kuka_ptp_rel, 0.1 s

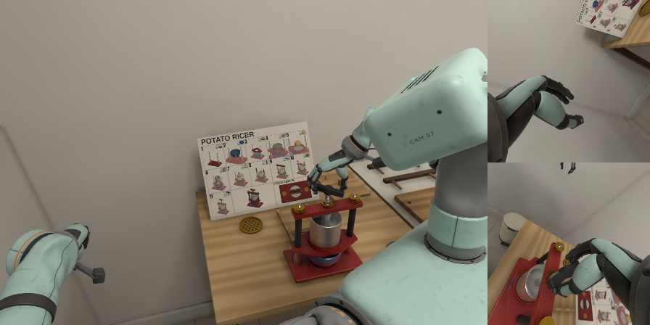R joints 56 61 -21 137 113 -106 66, 373 -135 266, 0 0 -100, 69 72 0, 52, tips 9 7 104, 17 70 105, 5 72 105. L joints 14 92 1 106 94 -48 5, 521 442 271, 40 17 -90, -84 47 -28, 34, tips 12 -16 104, 18 -63 105, 4 -63 105. Torso joints 259. Base. Camera -83 376 745, 75 -44 -50, -54 -84 -7

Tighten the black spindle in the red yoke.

R: PTP_REL {A1 2.08, A2 0.78, A3 -2.48, A4 1.09, A5 -1.28, A6 -1.45, A7 7.02}
R: GRIP(49.5)
L: PTP_REL {A1 0.03, A2 -0.08, A3 -0.11, A4 0.02, A5 -0.14, A6 0.02, A7 0.04}
